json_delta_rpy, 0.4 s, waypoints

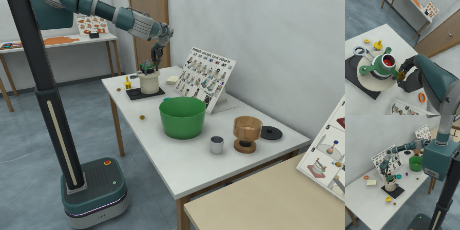R 544 50 935, -1 -1 -100, -11 99 -1, 18, tips 15 32 123, 23 66 124, 6 65 124, -10 40 63, -21 39 58. Base. Camera 29 -1288 1333, 36 80 -48, 90 -43 -4

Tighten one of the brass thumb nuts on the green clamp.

{"arm": {"position": {"x": -0.7, "y": 0.9, "z": 0.3}, "rotation": {"roll": -0.5, "pitch": -0.3, "yaw": -15.9}, "grip": 0.03, "thumb": {"thumb_x": 3.0, "thumb_y": 21.0, "thumb_z": -7.0}, "index": {"index_x": -1.0, "index_y": -11.0, "index_z": -3.0}, "middle": {"middle_x": 0.0, "middle_y": -11.0, "middle_z": -4.0}, "ring": {"ring_x": 0.1, "ring_y": 0.0, "ring_z": -4.5}, "little": {"little_x": 1.0, "little_y": 1.0, "little_z": -3.0}}}
